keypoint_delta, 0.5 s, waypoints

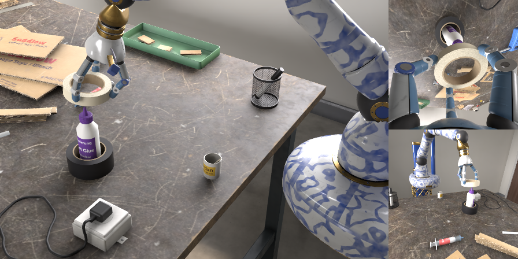R -219 685 1102, -29 95 7, -93 -30 20, 96, tips 0 -42 147, 60 23 148, -58 22 148. Camera 904, 1 59 81, 100 -1 0

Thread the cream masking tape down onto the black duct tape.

R500500472484496504512504494t500502499i466492499m535493498
